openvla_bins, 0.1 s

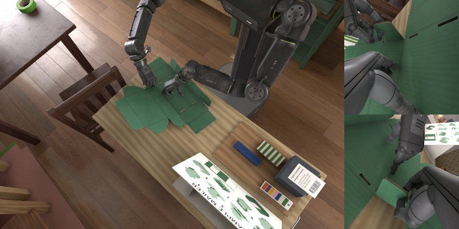R -118 -156 1192, -9 52 85, 63 69 -36, 0, tips 13 33 91, 16 44 92, 5 37 56, -8 34 50, -18 33 45. L -2 -102 1196, 6 65 76, 99 6 -12, 61, tips 12 11 103, 13 -89 104, 5 -37 62, -8 -33 56, -18 -33 50. Base. Camera 1071, -11 -38 -92

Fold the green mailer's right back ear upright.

132 125 129 126 124 126 1 128 128 128 128 128 128 128 128 128 128 128 128 128 128 128 128 128 128 128 128 128 144 128 128 128 128 128 128 128 128 128 128 128 128 128 128 128 128 128 128
